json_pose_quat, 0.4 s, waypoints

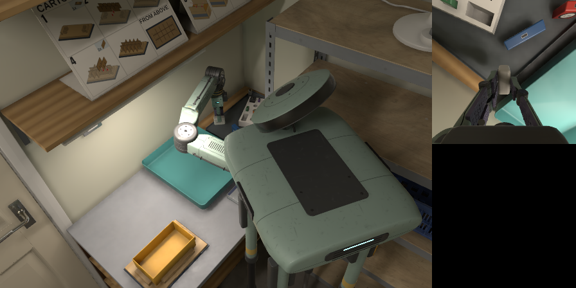R 754 49 106, 0 0 -100, -96 27 -1, 23. Base. Camera -563 380 1300, 68 -15 -71, -30 -95 -9
{"arm": {"position": [0.754, 0.049, 0.106], "rotation": [0.001, -0.605, 0.796, -0.002], "gripper": 0.023}, "base": [0.000, 0.000, 0.000]}

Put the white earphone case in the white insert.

{"arm": {"position": [0.760, 0.000, 0.115], "rotation": [0.001, -0.756, 0.655, -0.001], "gripper": 0.018}}
